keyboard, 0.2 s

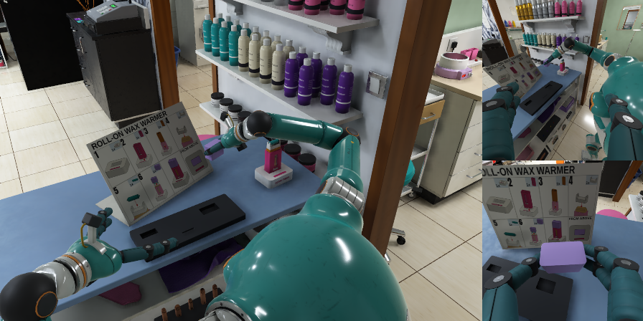R -90 662 1117, -59 63 51, 63 -3 77, 54, tips 0 -35 145, 12 36 146, -12 36 146. L -200 510 557, 39 27 88, 91 6 -42, 126, tips 0 75 145, 12 -74 147, -12 -74 147. Base. Camera 1752, 0 54 84, 100 1 0

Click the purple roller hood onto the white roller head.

R> d34 r3 w30 e3 x15
